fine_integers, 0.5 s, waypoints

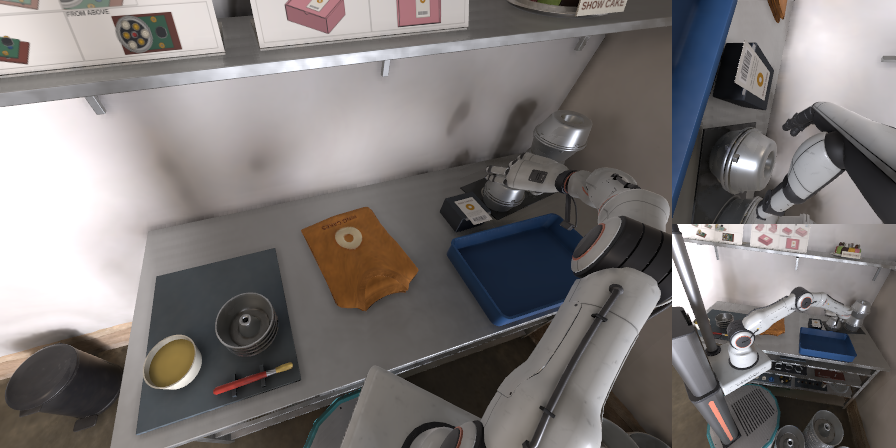R 937 -47 1015, 80 2 -60, -2 100 -1, 136, tips 21 -13 176, 34 147 178, 9 147 178, -14 57 94, -30 56 84. Base. Head 26 50. Camera 12 190 1646, 58 28 -77, 44 -90 0
93707,-4675,101469,-290,22141,70,13630,2108,-1350,17565,3385,14658,17762,860,14672,17801,-1436,5725,9359,-3001,5560,8403,0,0,0,4554,8727

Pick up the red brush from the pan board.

91304,984,101647,-1577,22699,376,11022,2120,271,17708,3373,13192,17811,859,13351,17800,-1447,5706,9357,-3014,5582,8368,1,-2,2,4551,8726
